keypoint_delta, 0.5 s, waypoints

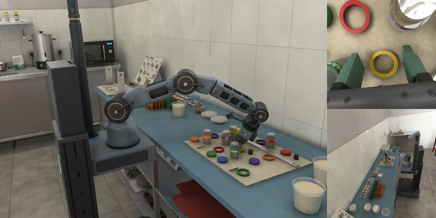R 314 553 1185, -41 89 21, 45 -1 89, 66. Base. Camera 1390, -1 30 95, 100 4 0

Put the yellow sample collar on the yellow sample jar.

R500508500519499536482500465
